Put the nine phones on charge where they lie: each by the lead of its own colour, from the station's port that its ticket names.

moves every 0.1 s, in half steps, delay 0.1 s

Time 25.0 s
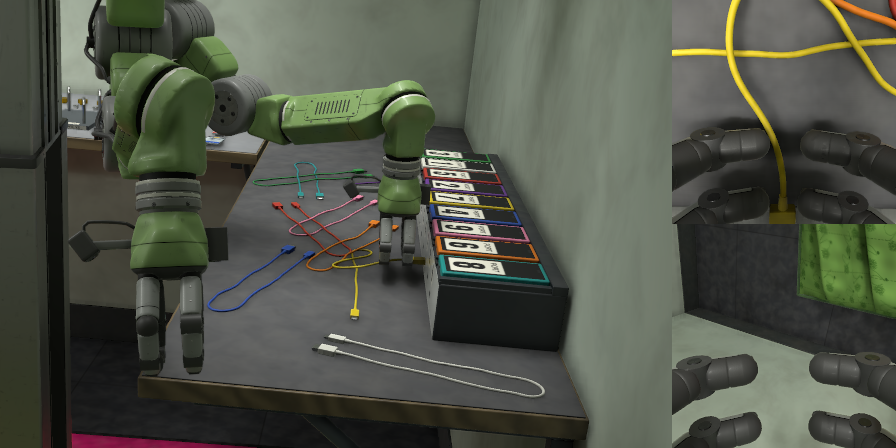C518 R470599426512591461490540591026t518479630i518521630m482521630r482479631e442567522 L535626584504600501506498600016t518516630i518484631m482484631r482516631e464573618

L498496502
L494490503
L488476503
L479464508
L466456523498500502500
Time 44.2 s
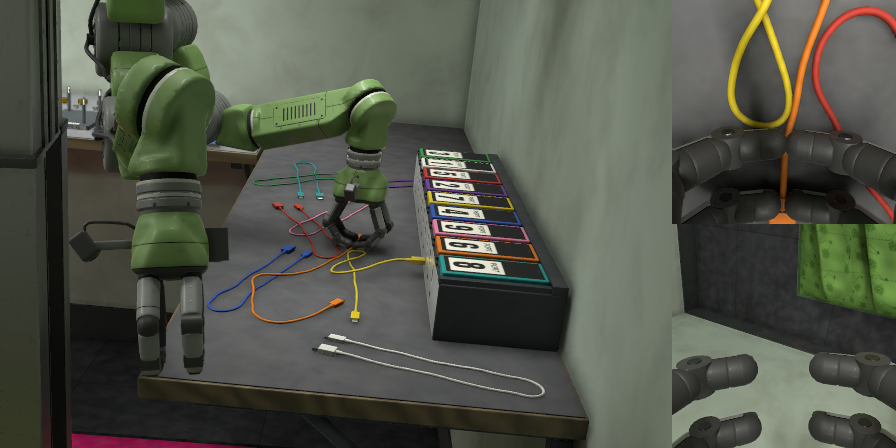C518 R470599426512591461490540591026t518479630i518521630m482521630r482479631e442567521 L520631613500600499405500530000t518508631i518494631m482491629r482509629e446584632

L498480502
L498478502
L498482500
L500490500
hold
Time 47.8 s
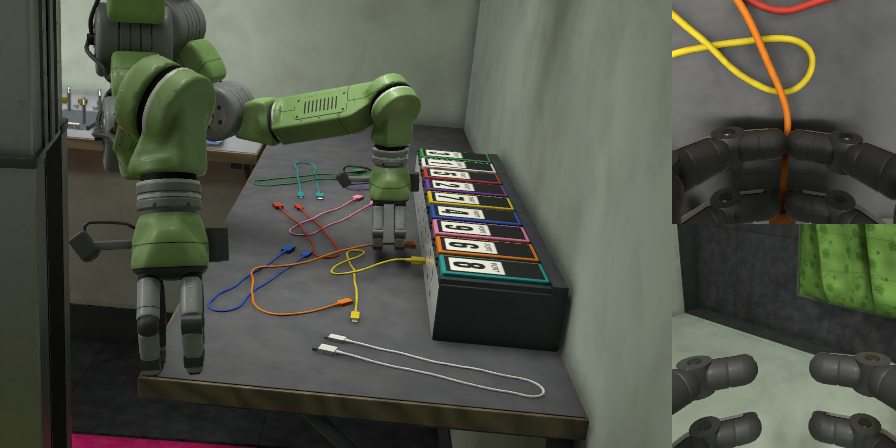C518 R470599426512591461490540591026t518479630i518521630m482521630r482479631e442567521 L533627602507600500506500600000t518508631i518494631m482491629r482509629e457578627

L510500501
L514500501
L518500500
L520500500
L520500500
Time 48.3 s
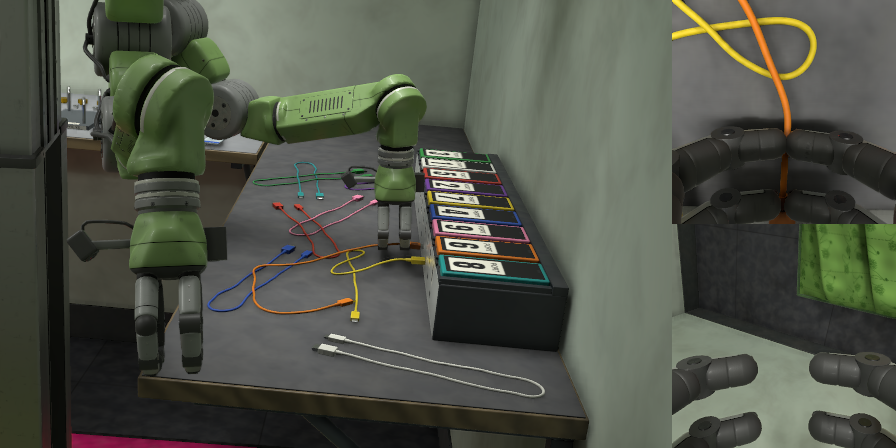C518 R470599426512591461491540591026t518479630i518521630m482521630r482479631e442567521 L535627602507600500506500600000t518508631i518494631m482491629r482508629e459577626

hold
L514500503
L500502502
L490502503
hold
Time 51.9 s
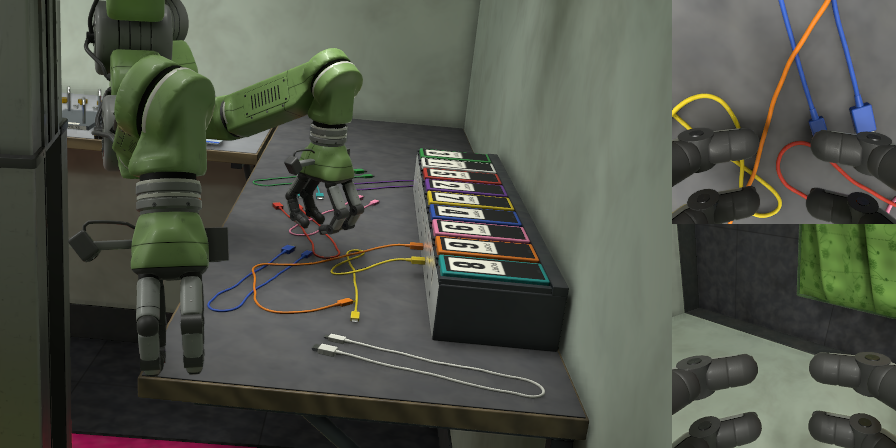C518 R470599426512591461490540591026t518479630i518521630m482521630r482479631e442566522 L502618592500600500423500564026t518521631i518479631m482479631r482521631e440582629

L469522491500462502500
L483512496498480500500
L494506501
L498504502500500500500
hold
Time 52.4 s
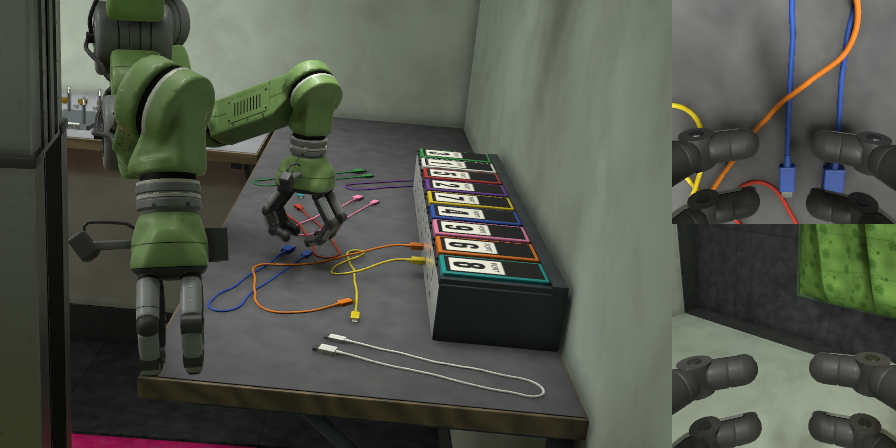C518 R470599426512591461490540591026t518479630i518521630m482521630r482479631e442566522 L496622590500600500408500540026t518521631i518479631m482479631r482521631e435585631

hold
L500504504502500498500t500497500i500503500m500503500r500497500
L501508508506500497500t500494500i500505500m500505500r500495500
L501512512510500495500t500499500i500501500m500501500r500499500
L501512512512500495500t500495497i500509496m500509496r500492496
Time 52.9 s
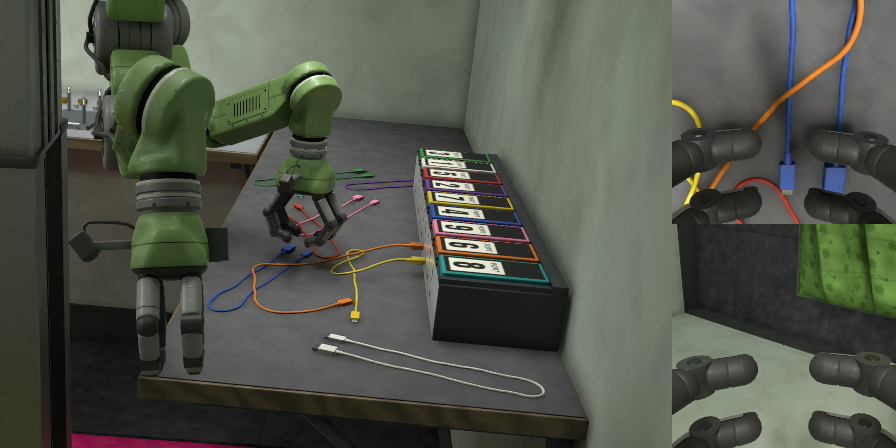C518 R470599426512591461490540591026t518479630i518521630m482521630r482479631e442566522 L496623590501600502408500540022t518518631i518481631m482481631r482519631e435585631

L501512512512498495500t500500499i500502500m500502500r500498500
L501512512510498495500t500497498i500507497m500507497r500493497
L501514514510500495500t500491495i500515492m500515492r500485492
L501514514512500495500t500500501i500502500m500502500r500498500
L503514514512498495500i500495503m500495503r500505503
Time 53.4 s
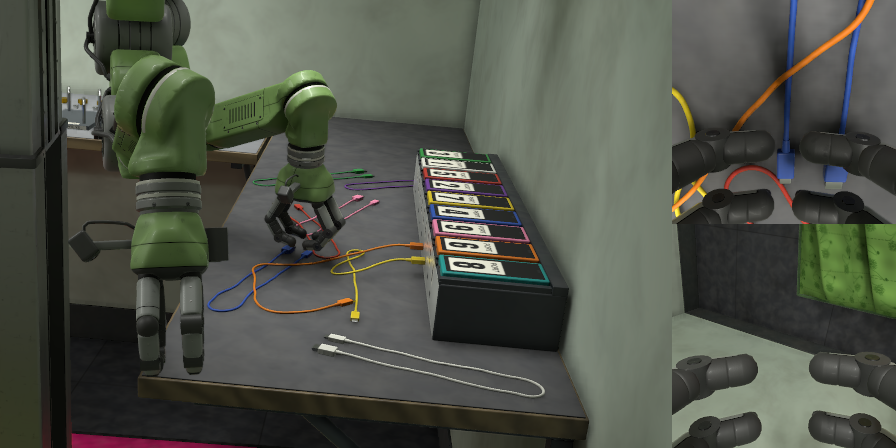C518 R470599426512591461490540591026t518479630i518521630m482521630r482479631e442566522 L497626594505599512408500540008t518513628i518490627m482490627r482510627e435585631

L503512512512500495500t500505504m500491505r500509505
L503512512512500495500
L501514512510500495500i500497501
L501518510508500497500
L501520506506498497500
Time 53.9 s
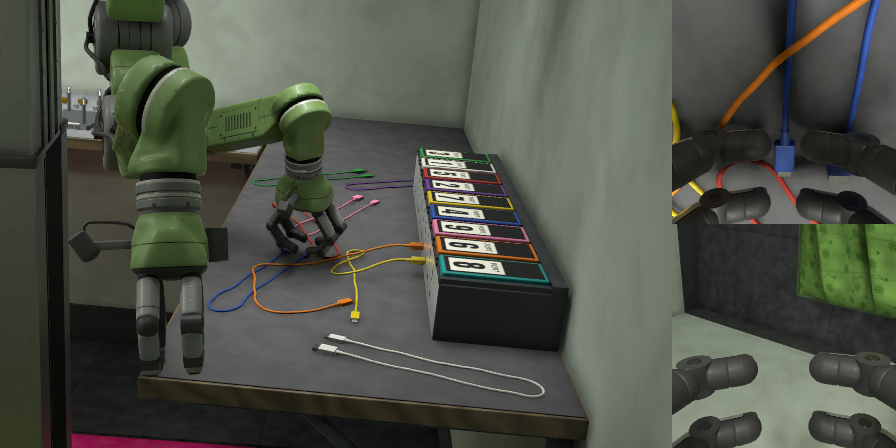C518 R470599426512591461490540591026t518479630i518521630m482521630r482479631e442566522 L498629597510597523408500539014t518516631i518485630m482485630r482515630e434585631

L498520502
L496518498
L493518491
L488518483i500499502
L486516479t500501503
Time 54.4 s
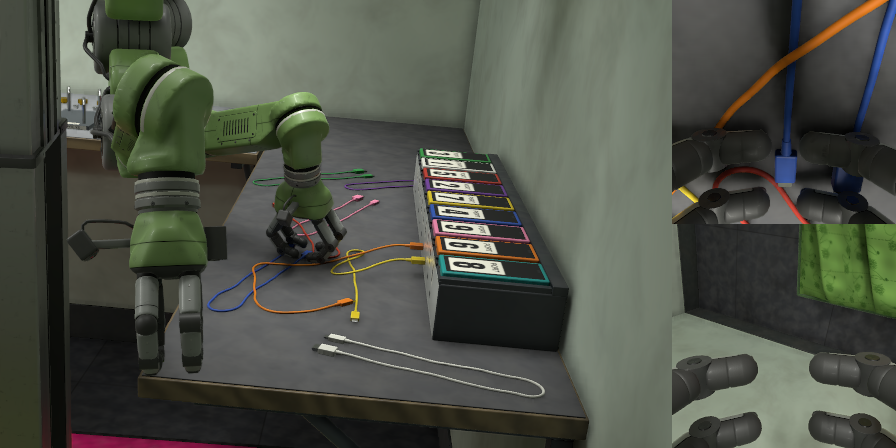C518 R470599427512591461490541591026t518479630i518521630m482521630r482479631e442566522 L498631597511596525408501538013t518514629i518486629m482485631r482515630e434585630

L484516477t500502504i500497503
L484516475500500502500t501503504i500496504
L484514477498500502500t501504505
L486512485490500505500t501505505i500495505
L491512493481500510500t500505505
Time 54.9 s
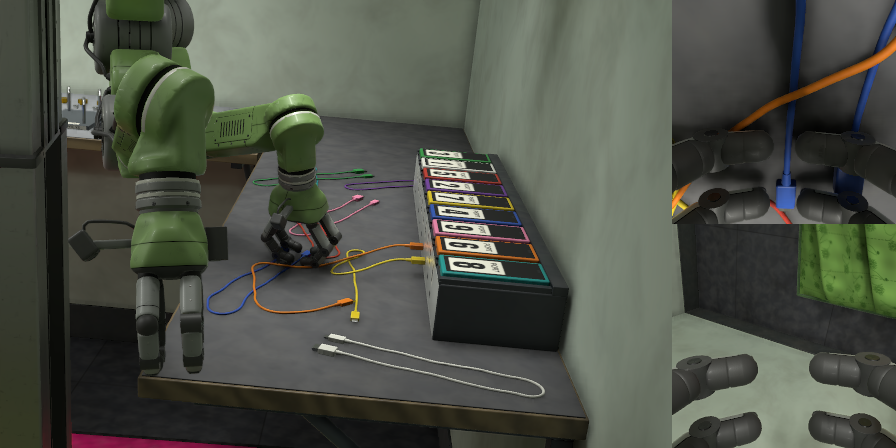C518 R470599427512591461490541591026t518479630i518521630m482521630r482479631e442566522 L496631591510597523408501539011t519513629i518486629m482485631r482515630e435585629

L494510499473500513500t500506505
L494508501471500513500i500495504
L496508502479500508500
L496508502488500505500
L494510503494500503500r500501501
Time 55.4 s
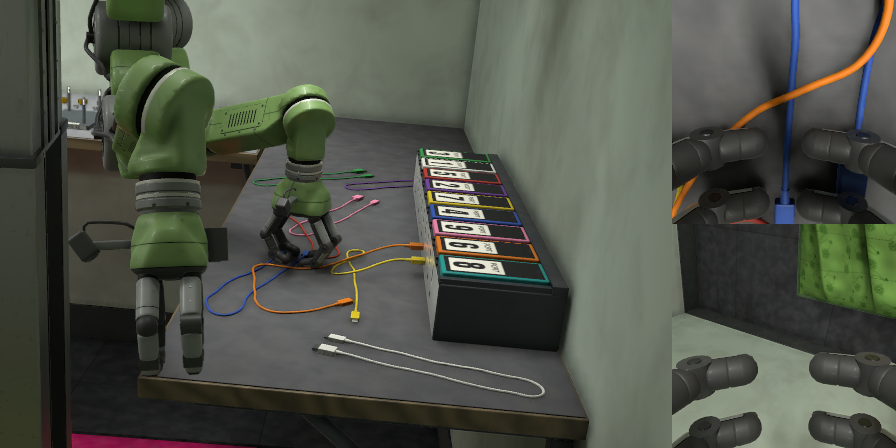C518 R470599426512591461490540591026t518479630i518521630m482521630r482479631e442566521 L495631589501600502408500539018t519517633i518483633m482485631r482515630e434586632

Lt500502500i500499500
Lt500501500r500502502
Li500500499
L496508502t499500499i500501499r500502503
L496504502t499499499i500502498
L496500502t500498498r500503503
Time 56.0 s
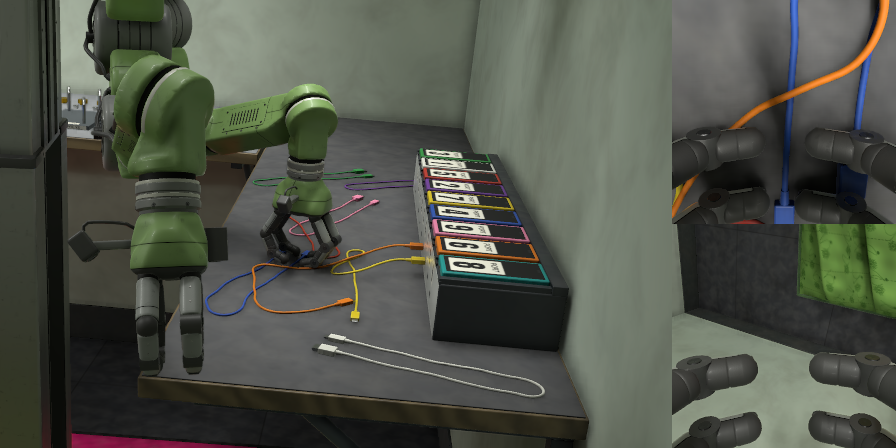C518 R470599426512591461490540591026t518479630i518521630m482521630r482479631e442566522 L495631589500600500408500539020t519518633i518482632m482485631r482514629e434586632

L496498502500500502500i500502499r500503503
L498498502505500506500t500498499
L498502500505500506500r500501501
L500506498502500504500t500499500r500499499
L500510500r500499498
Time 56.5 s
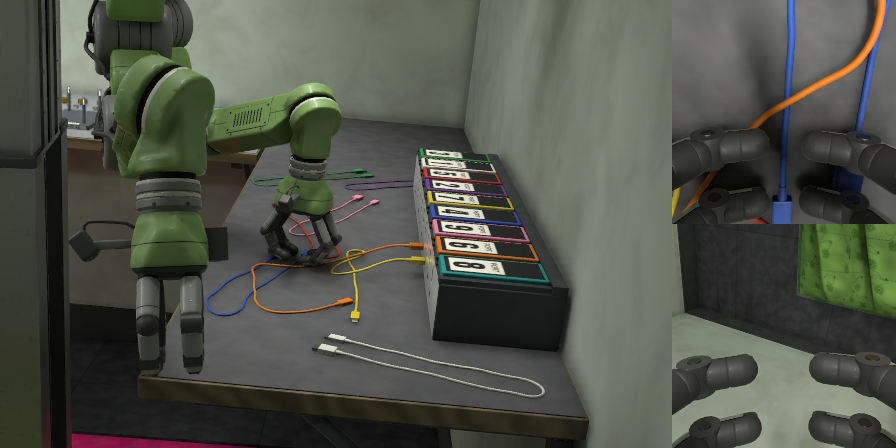C518 R470599426512591461490540591026t518479630i518521630m482521630r482479631e442566522 L495631589497600502408496539016t518516631i518484631m482485631r482517633e435586631

L498510502r500499498
hold
Li500499501r500500499
hold
hold
L496506502498500496500t500506500i500492502m500494500r500506501
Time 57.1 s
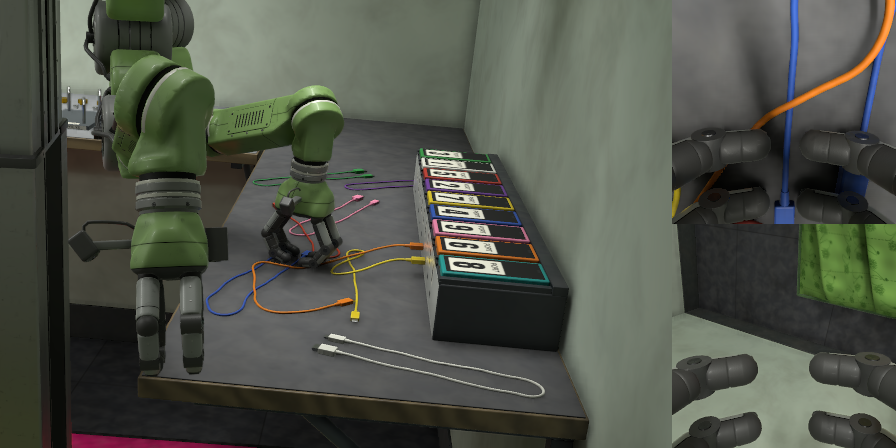C518 R470599426512591461490540591026t518479630i518521630m482521630r482479631e442566522 L495631589496600503408495538015t518515631i518485630m482485631r482515630e436585631

L496504502495500490500t500511500i500485502m500489500r500511501
L494504505495500490500t500513501i500480501m500487500r500515501
L492504505495500492500i500482500r500516501
L492504505i500492500r500513501
L492504505t500501500i500501500r500510501
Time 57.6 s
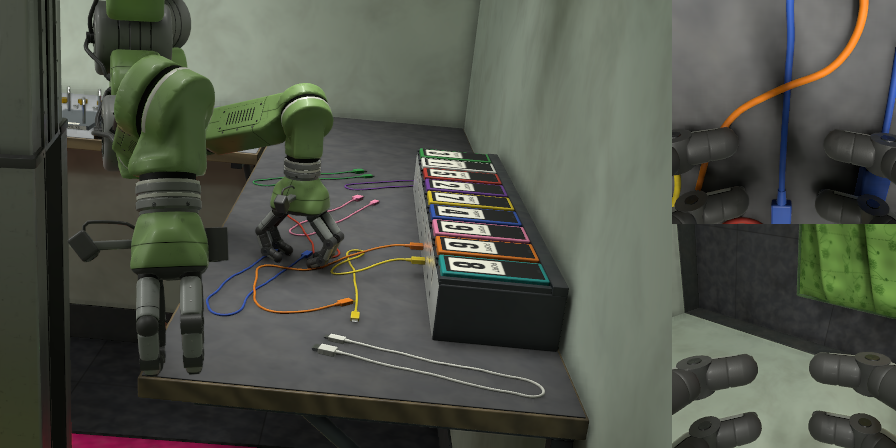C518 R470599426512591461490540591026t518479630i518521630m482521630r482479631e442566522 L495631589502600499408502539047t518529632i518466631m482472631r482528630e432586633

L492504505t500500499i500505500
L490504503i500505500
L490502503r500501500
L492502505r500499500
L494502505r500498501
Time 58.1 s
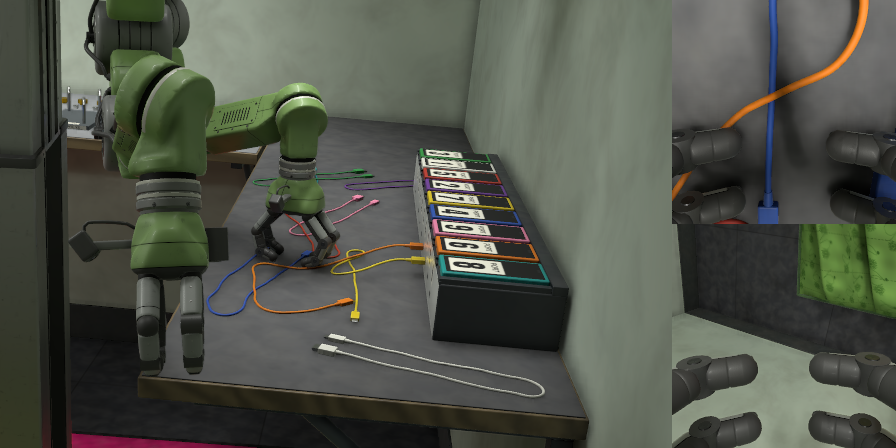C518 R470599426512591461490540591026t518479630i518521630m482521630r482479631e442566522 L493632590502600499408502539043t518529631i518470631m482471631r482535630e430586634

L496500502r500497501
L499494506r500497501
L503488510r500497500
L507486511
L509486513r500498499
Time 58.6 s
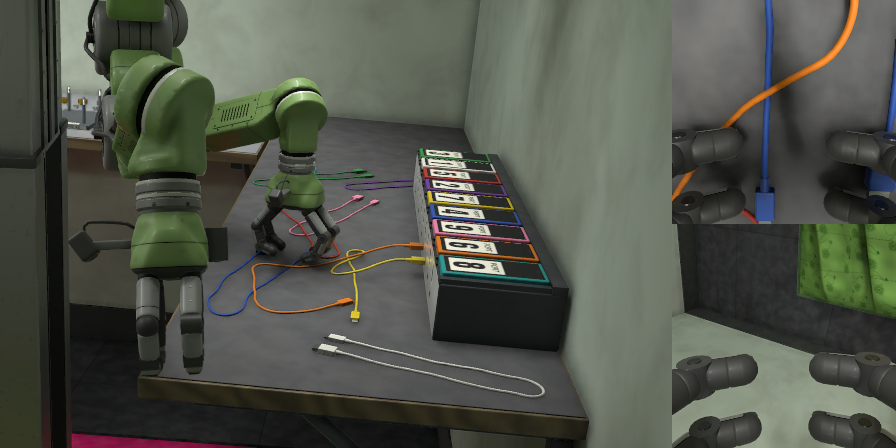C518 R470599426512591461490540591026t518479630i518521630m482521630r482479631e442566522 L493629591503600499408503539043t518529631i518471631m482471631r482531631e430586635

L505492510
hold
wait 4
L500504502
hold
hold
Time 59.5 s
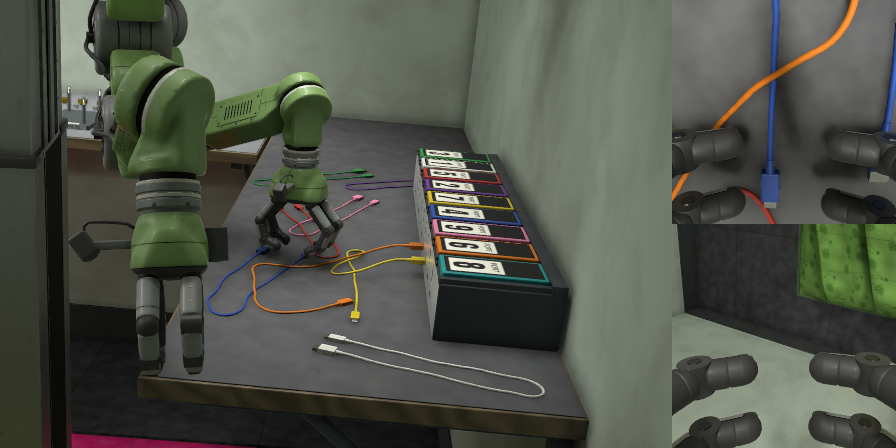C518 R470599426512591461490540591026t518479630i518521630m482521630r482479631e442566522 L494628593502600499408503539043t518529631i518471631m482471631r482529630e430586634

hold
L500504502502500498500t500494500i500506500m500506500r500495500
L503506506506500497500t500489500i500512500m500511500r500489500
L503508508510500497500t500489500i500512500m500512500r500488500
L503508506512500497500t500492500i500505500m500505500r500490500
L505508508512500497500t500496500i500505500m500505500r500495500
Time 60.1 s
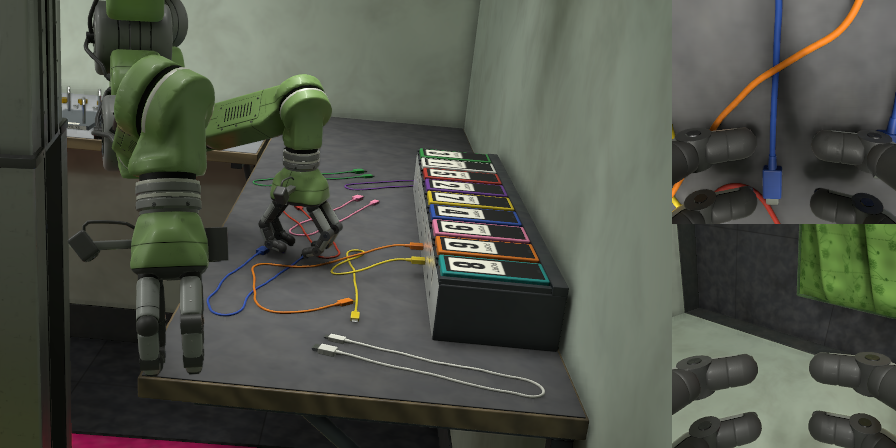C518 R470599426512591461490540591026t518479630i518521630m482521630r482479631e442566522 L495629594504600503408503539024t518520631i518480631m482479631r482521631e431586634

L505508508512500497500t500505499i500505498m500504498r500497498
L505510508512500497500t500497496i500517492m500516492r500486493
L505510508510500497500t500499500i500501500m500501500r500499500
L505510508510500497500t500494498i500507497m500507498r500493498
L505508508512500497500t500499502i500493504m500493504r500506504
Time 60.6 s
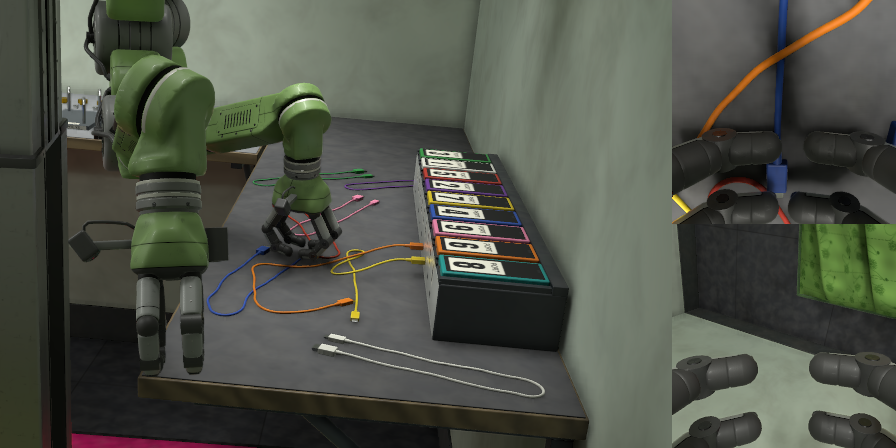C518 R470599426512591461490540591026t518479630i518521630m482521630r482479631e442566522 L497630595507599514408501539008t518516629i518492627m482491627r482509627e432586633

L503508508510500497500t500500501
L501510506508500497500i500494503
L498512500i500496502m500498501r500503501
L495514494t500502502i500495502
L493516487t500502503
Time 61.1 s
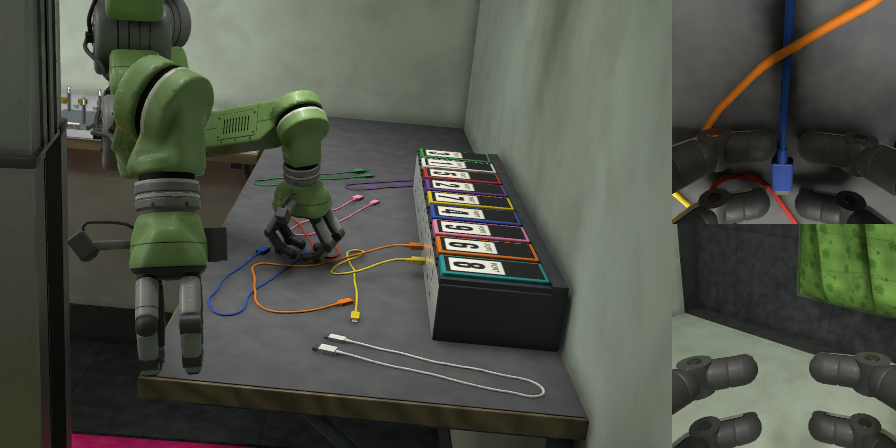C518 R470599426512591461490540591026t518479630i518521630m482521630r482479631e442566522 L498631597509597521408500539010t518514629i518488629m482485630r482515631e433586631

L488514479i500494503
L486514475t500503504i500494504
L486514475t500504505i500494504
L488512481494500503500i500494505
L491512489485500508500
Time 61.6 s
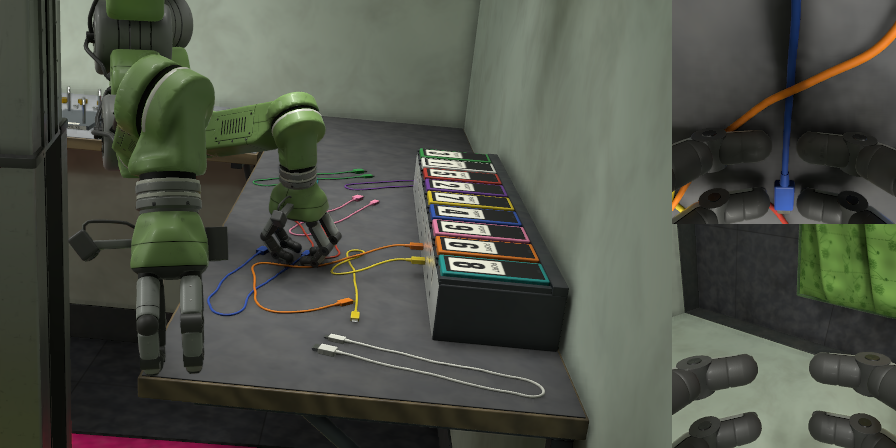C518 R470599427512591461490540591026t518479630i518521630m482521630r482479631e442566522 L496631592509597521408500539012t518514628i518485629m482485630r482515631e434585630

L494512497477500510500t500505505
L494510501475500512500i500495504
L494508503481500510500
L496508502486500505500
Li500497503
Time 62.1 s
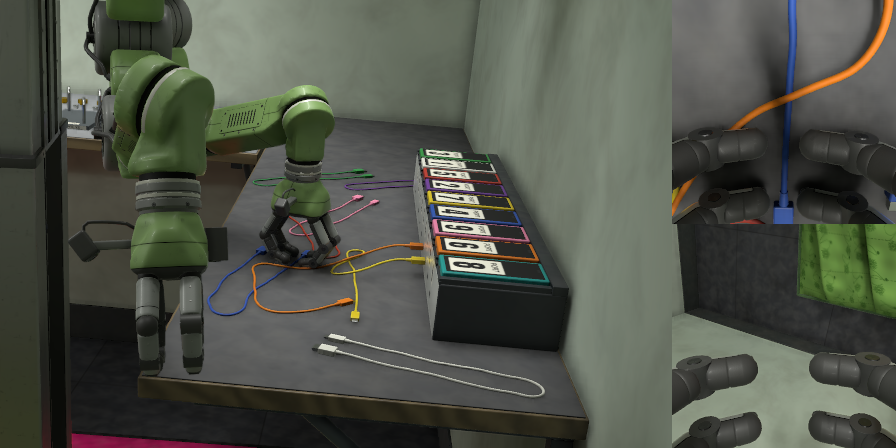C518 R470599426512591461490540591026t518479630i518521630m482521630r482479631e442566521 L495632589501600502408500539017t518515632i518483631m482485630r482515631e433586632

Li500498502
hold
hold
L496508502498500502500t500495499i500506499m500505500r500495500
L496510502494500503500i500507499
Lt500495499m500505500r500495500
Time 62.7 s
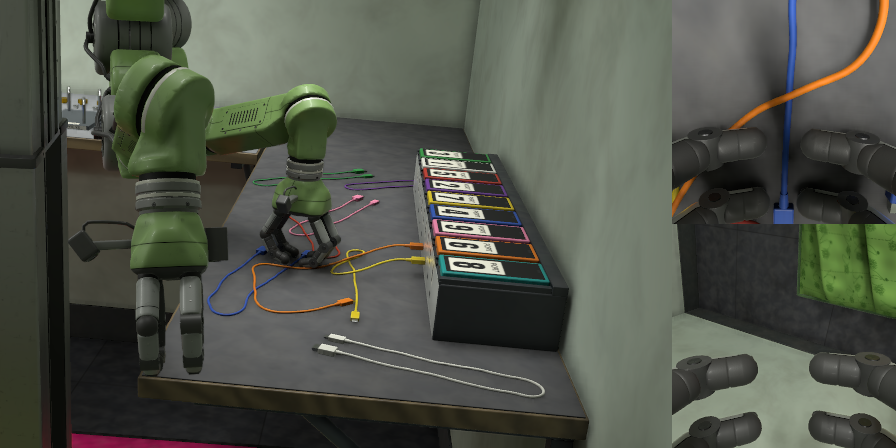C518 R470599426512591461490540591026t518479630i518521630m482521630r482479631e442566522 L495632589499600498408500539017t518516632i518483632m482485631r482515631e433586633

Lt500496499i500506499m500505500r500495500
L498506502t500496499i500506499
L498504502i500505500m500504501r500496501
L498498502t500496500i500505500m500504501r500496501
L498492502t500496500i500505500m500499500r500501500
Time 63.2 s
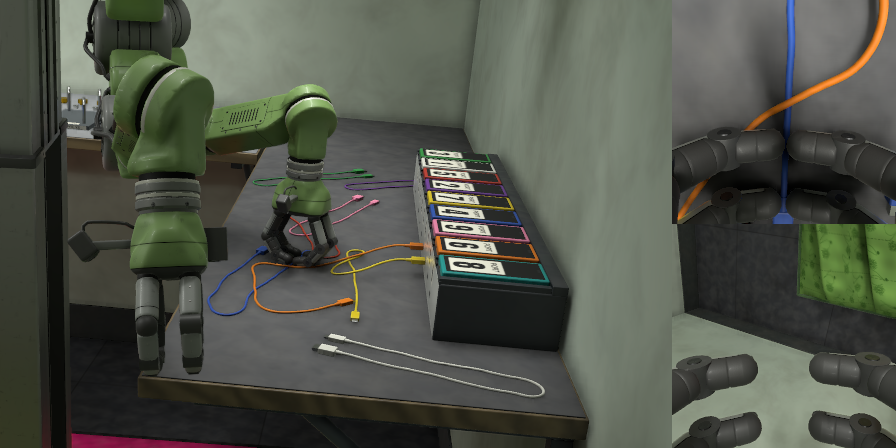C518 R470599426512591461490540591026t518479630i518521630m482521630r482479631e442566522 L495632589499600497408500539000t518508630i518493631m482491630r482509630e433586633

L498484502t500496500i500506499m500499499r500501499
L498480500t500495500i500506499
L500478500t500499498i500503498m500502499r500498499
L498482500t500496496i500508494m500507497r500493497
L498490502t500492493i500513490m500512494r500489494
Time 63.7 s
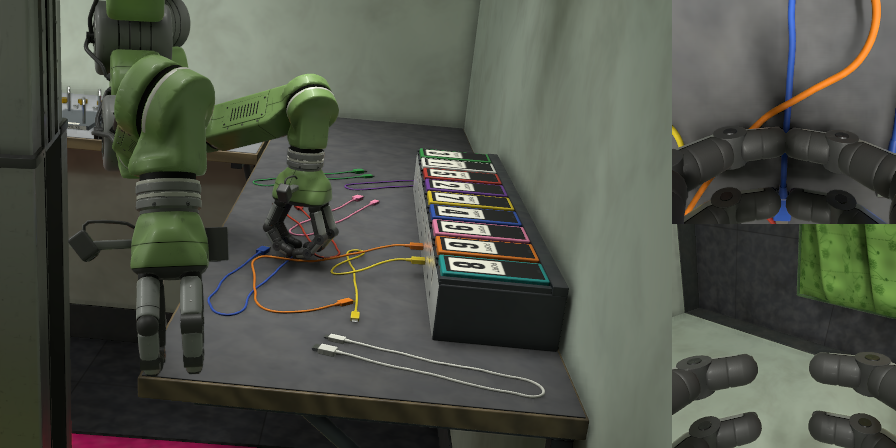C518 R470599426512591461490540591026t518479630i518521630m482521630r482479631e442566522 L495627589499600497408500539000t518506633i518494633m482491630r482509630e433586633

Lt500490493i500515489m500512493r500488493
Li500515490
hold
hold
hold
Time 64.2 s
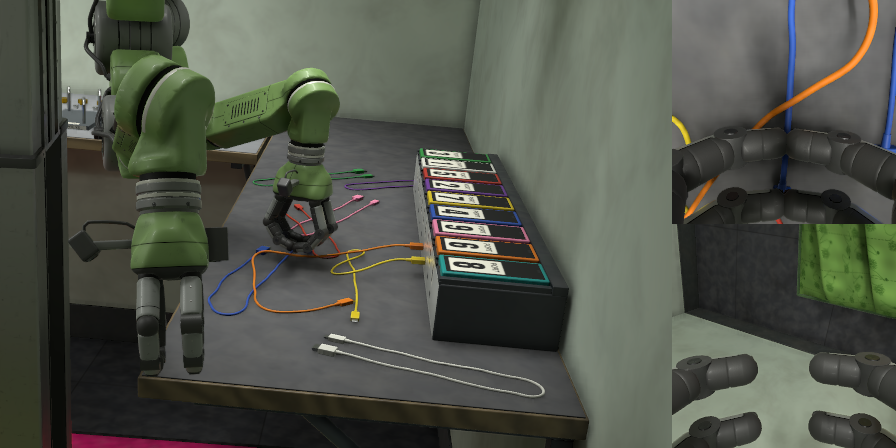C518 R470599426512591461490540591026t518479630i518521630m482521630r482479631e442566522 L495626589499600497408500539000t518507632i518495632m482494629r482506629e434585632

L485486493500506500500
L472468483502514500500
L459454474502520500500
L451444469502526500500
L447440467502528498500
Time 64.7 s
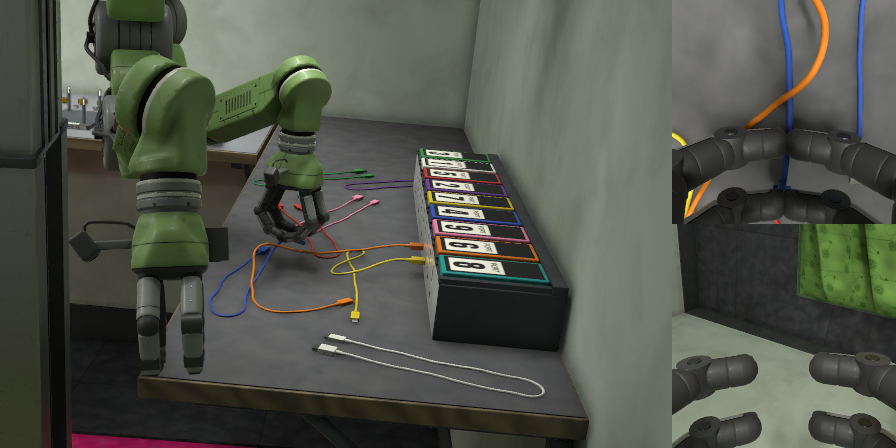C518 R470599426512591461490540591026t518479630i518521630m482521630r482479631e442566522 L489619586499600498412500547000t518507632i518495632m482494629r482506629e433584632

L447440469502526498500
L455450474502522500500
L468462479500518500500
L483478488
hold
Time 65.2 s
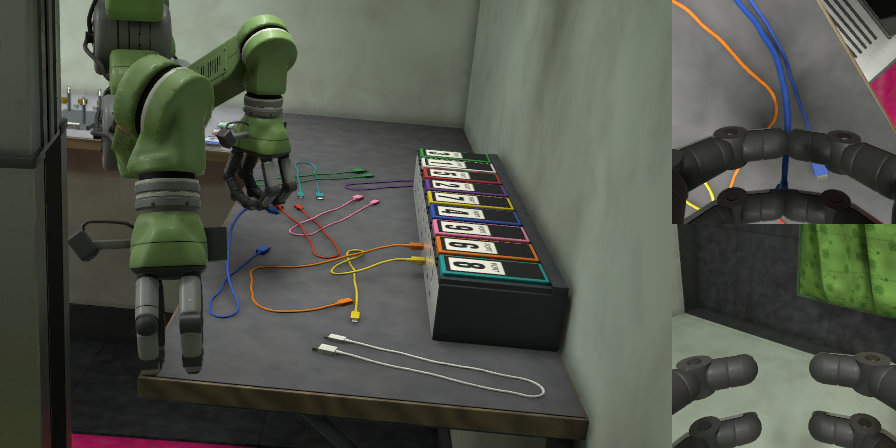C518 R470599426512591461490540591026t518479630i518521630m482521630r482479631e442566522 L477604578500600500424500565000t518507632i518495632m482494629r482506629e430571633

L500502502500500500500
hold
hold
hold
hold
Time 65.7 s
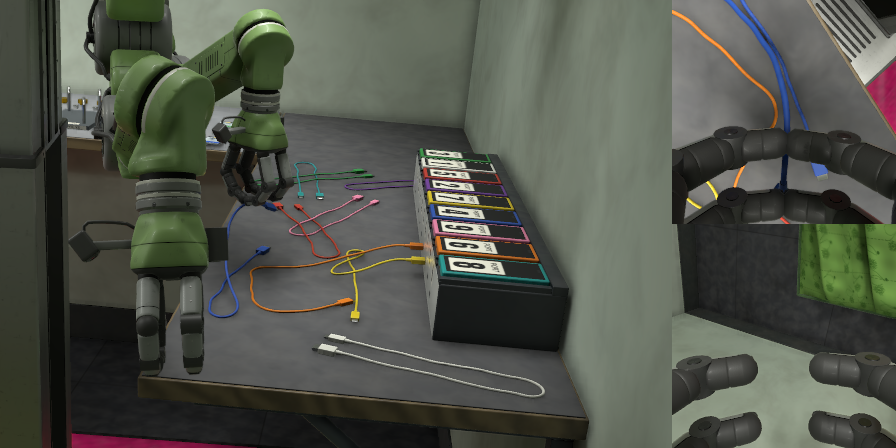C518 R470599426512591461490540591026t518479630i518521630m482521630r482479631e442566522 L476603578500600500425500566000t518507632i518495632m482494629r482506629e430570633

L502502504
L518504516
Re500500498 L535506533500498500500e502486504
L555508547
L568510558500498500500
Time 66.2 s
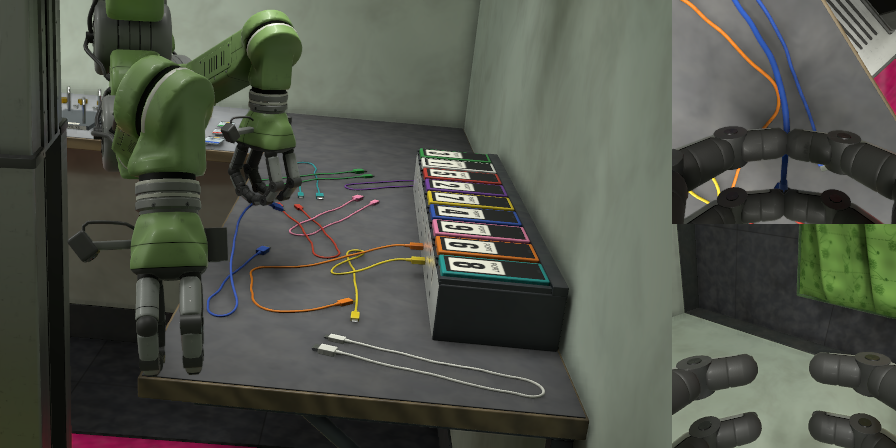C518 R470599426512591461490540591026t518479630i518521630m482521630r482479631e442567522 L480604581500600500425500566000t518507632i518495632m482494629r482506629e430569633

L575510565500496500500
L577510567
L577510565500498498500
L577510565500498498500
L575512565502496498500
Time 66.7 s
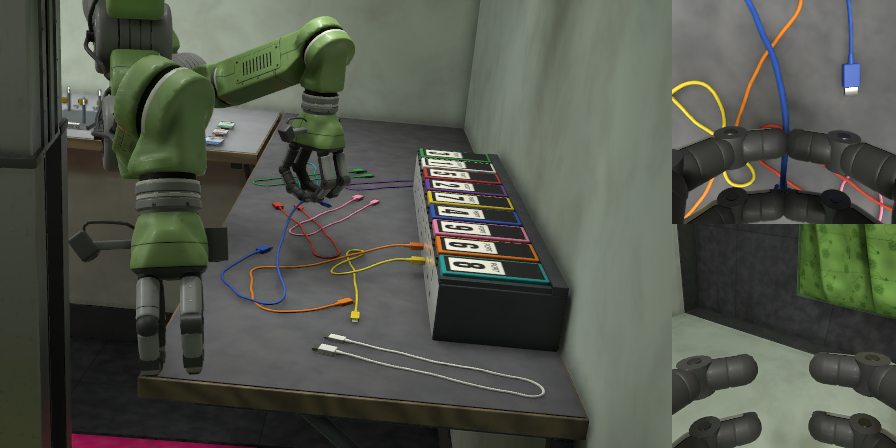C518 R470599426512591461490540591026t518479630i518521630m482521630r482479631e442567522 L501606598499600499423500564000t518507632i518495632m482494629r482506629e437568632

L571518563
L558532557
L547546550
L536556543
L530562537
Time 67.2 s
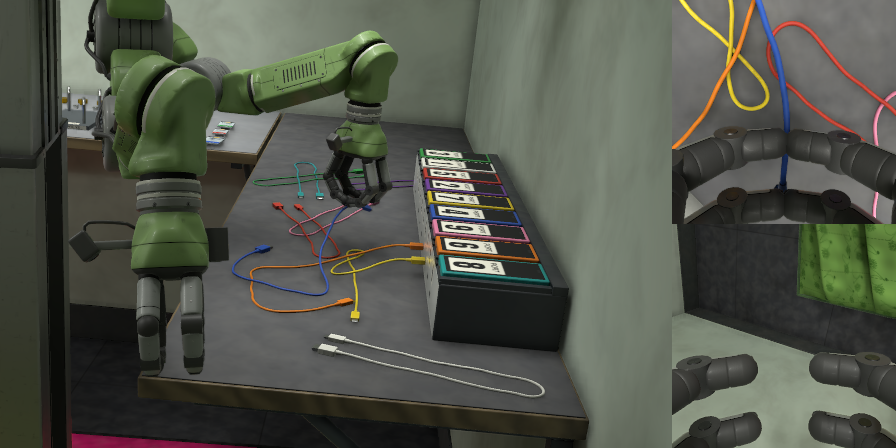C518 R470599426512591461490540591026t518479630i518521630m482521630r482479631e442567521 L519613613499600500422499563000t518507632i518495632m482494629r482506629e447570632

L519560526
L510552515
L500542504
L494534497
L493524495
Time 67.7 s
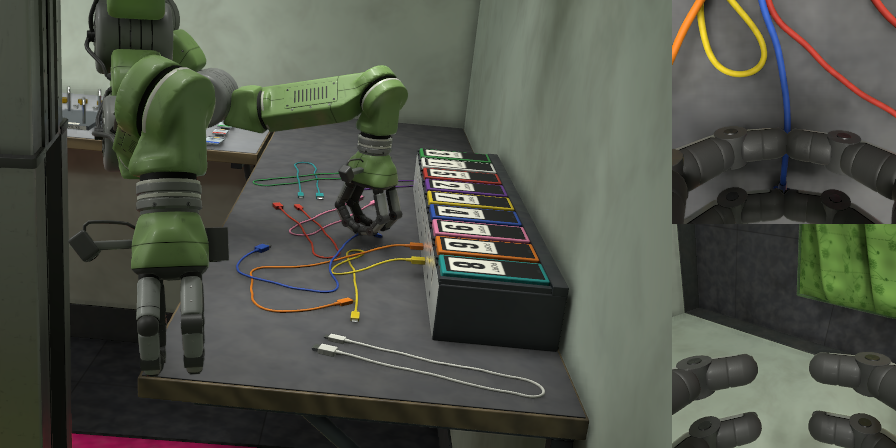C518 R470599426512591461490540591026t518479630i518521630m482521630r482479631e442567521 L524627619499600500422499563000t518507632i518495632m482494629r482506629e449575633

L496516498
L498510500
hold
hold
hold
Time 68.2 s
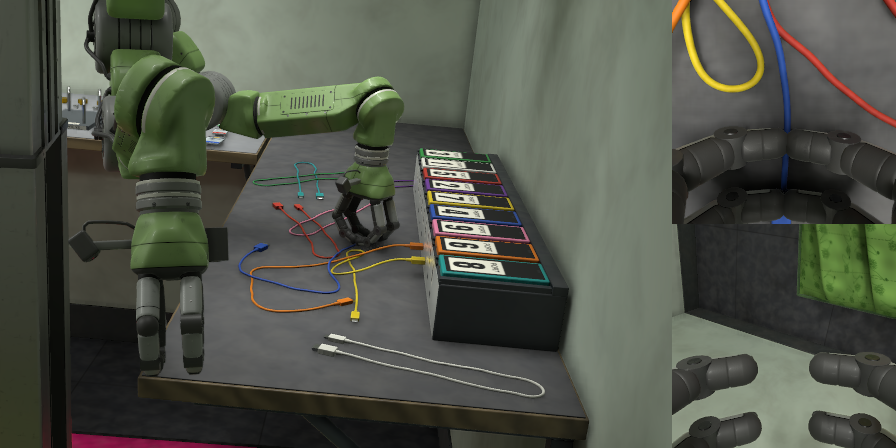C518 R470599426512591461490540591026t518479630i518521630m482521630r482479631e442567521 L523631619500600500422500563000t518507632i518495632m482494629r482506629e448576633

Li500514490
Lt500495495i500509493m500506496r500494496
L498500502t500502498i500498497m500497500r500502500
Lt500508499i500491498m500491501r500509501
Lt500509499i500489499m500490501
Lt500507500
hold
L498502500t500500501i500499500
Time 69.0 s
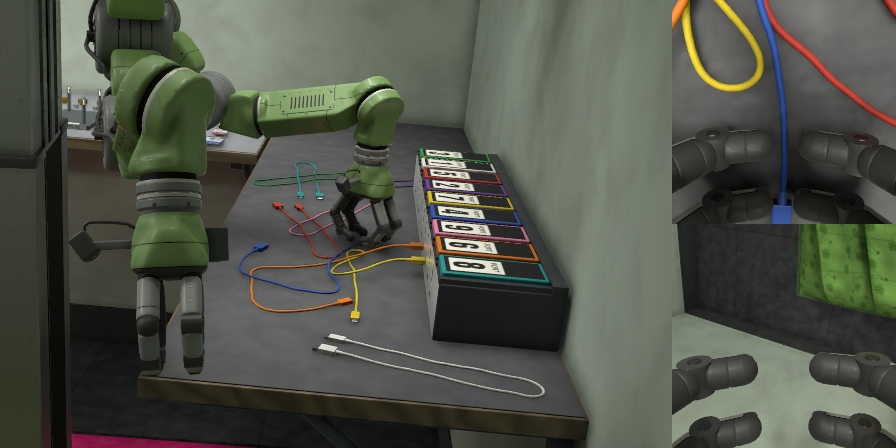C518 R470599426512591461490540591026t518479630i518521630m482521630r482479631e442567521 L523631619500600500422500563014t518516630i518486630m482486630r482514630e448576633

hold
L498500502
L498498502
L498496502
L498496502
hold
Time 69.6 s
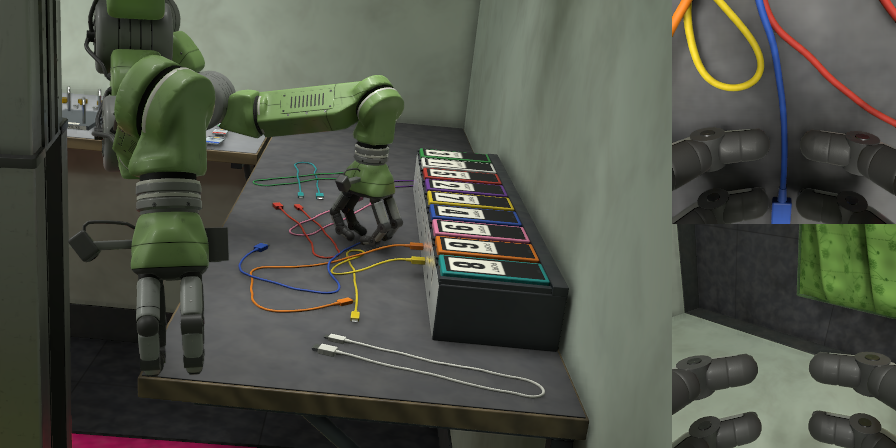C518 R470599426512591461490540591026t518479630i518521630m482521630r482479631e442567521 L523630619500600500422500563015t518516631i518484630m482484630r482515630e448576633

hold
hold
L500506502500502500500
L500510502498504500500
L498512502498504500500
L498512504500504500500
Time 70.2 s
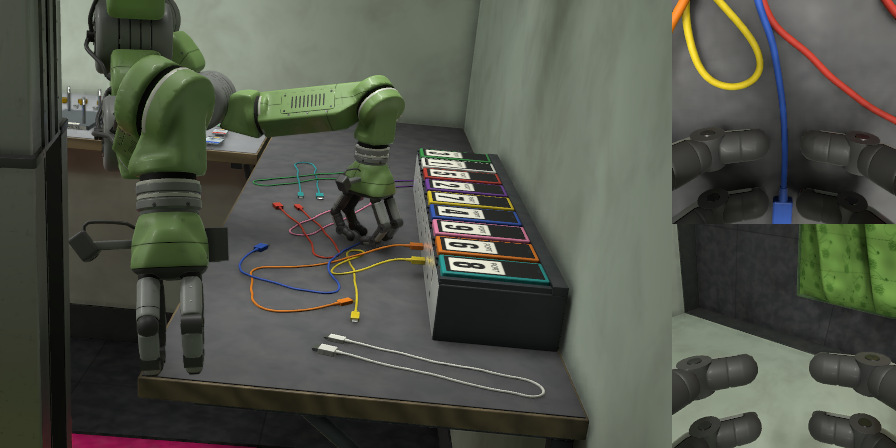C518 R470599426512591461490540591026t518479630i518521630m482521630r482479631e442567521 L523631619499600500423500564015t518516631i518484630m482484630r482515630e448576633

L498510502
hold
hold
Lt500495500i500505500m500504500r500495500
hold
Lt500495500m500504500
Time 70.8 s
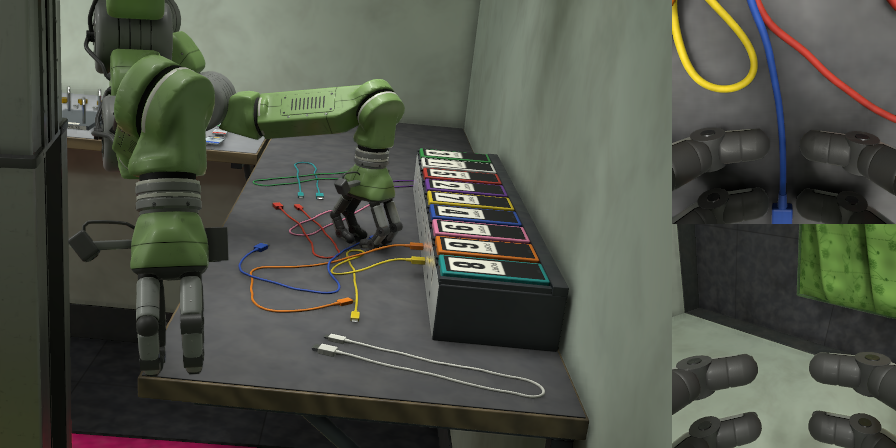C518 R470599426512591461490540591026t518479630i518521630m482521630r482479631e442567521 L523632619499600500424500565014t518515631i518485630m482485630r482514630e448576633

L498506502t500496500i500505500m500504500r500495500
Li500505500m500504500
L498504502t500497500m500504500r500496500
Lt500497500i500505500m500504500r500496500
Lt500496500i500505500m500502500r500500501
